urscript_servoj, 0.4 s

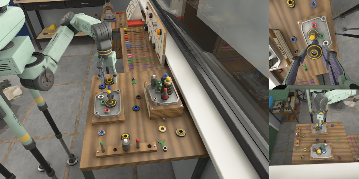R joints -66 112 64 124 57 97 44, 562 -25 183, 0 1 -100, -94 34 0, 49. Torso joints 619. Base. Camera 602 -745 708, 9 76 -65, 99 -15 -3
servoj([-1.1437, 1.9574, 1.1215, 2.1715, 1.0030, 1.6989, 0.7707])
rq_move(151)
set_torso([0.619])
set_base([0.000, 0.000, 0.0000])

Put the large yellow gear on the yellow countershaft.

servoj([-1.0325, 1.9427, 1.1262, 2.1964, 1.0108, 1.6859, 0.6416])
rq_move(172)
